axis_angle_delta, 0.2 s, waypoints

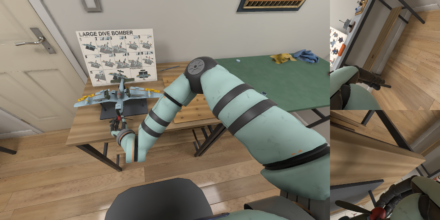R 450 122 907, 100 0 -5, -2 86 -50, 13, tips 12 27 105, 21 53 105, 6 52 105. L 147 556 903, -21 -1 -98, -15 -99 5, 81, tips 13 10 103, 18 -89 104, 3 -90 105. Base. Camera 146 -12 1341, 59 -13 -80, -18 -98 3

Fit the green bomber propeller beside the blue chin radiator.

right position: 0.4 0.0 0.1; rotation: -0.19 -0.90 0.40 0.9; gripper: 0.0; thumb: 0.1 0.9 -0.2; index: -0.1 -0.6 -0.1; middle: 0.0 -0.3 -0.1
left position: 0.0 0.0 0.0; rotation: 0.95 0.03 -0.30 0.4
base: 0.0 -0.1 0.0
